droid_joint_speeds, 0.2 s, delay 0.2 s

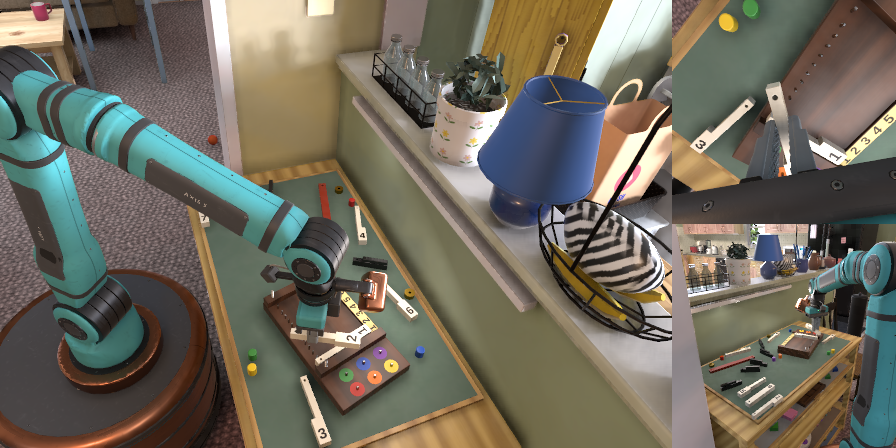R joints 2 1 109 0 70 -14, 647 -25 108, 0 0 -100, -20 98 0, 11. Camera 805 -502 863, -19 70 -68, 95 31 5

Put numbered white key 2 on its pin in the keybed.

[-0.05, 0.03, -0.03, 0.00, 0.00, -0.70, 0.93]
